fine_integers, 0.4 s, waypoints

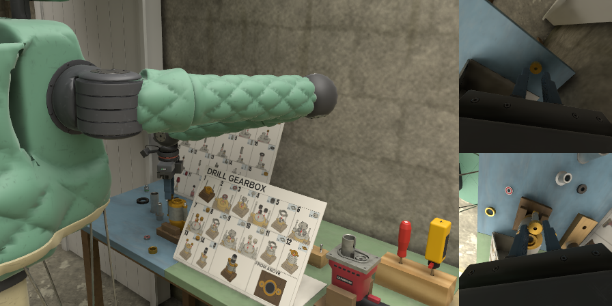R 528 14 140, 0 0 -100, 89 45 0, 27. L 912 315 49, 0 0 -100, 96 28 0, 25. Base. Camera -545 -954 762, 78 53 -32, 57 -82 1
52828,1421,13977,16463,26725,5,2739,91208,31473,4868,-18799,-25155,0,2452,0,0,0

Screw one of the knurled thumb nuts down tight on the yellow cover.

52830,1340,13871,25386,18458,-35,39,91214,31414,4889,-18802,-25152,-1,2452,3,4,0
